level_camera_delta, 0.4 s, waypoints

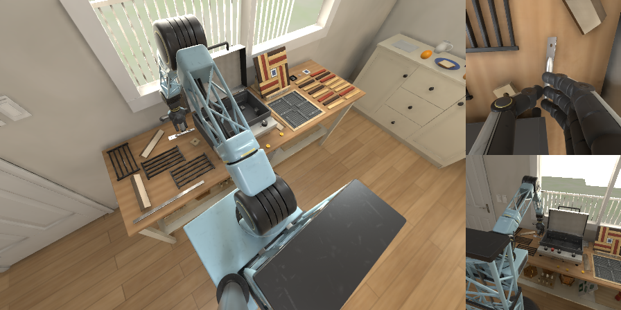R -336 873 756, -4 100 5, -47 -6 88, 0, tips 0 -12 176, 30 6 177, 0 9 178, -30 6 177. Base. Camera 955, 0 85 53, 100 0 0

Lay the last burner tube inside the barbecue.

R486514510494502497539t500479500i500525501m500522500r500525501 B500500500
